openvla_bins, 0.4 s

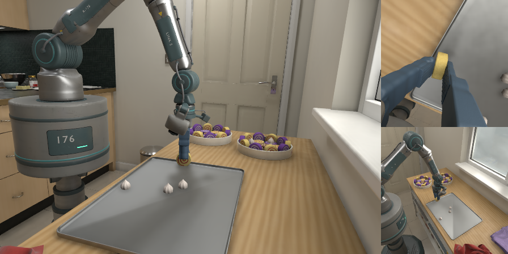R -23 97 842, -3 97 23, -3 23 -97, 19. Base. Camera 335, 3 -97 -23

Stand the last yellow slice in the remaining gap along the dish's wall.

129 105 128 128 124 128 54 128 128 128
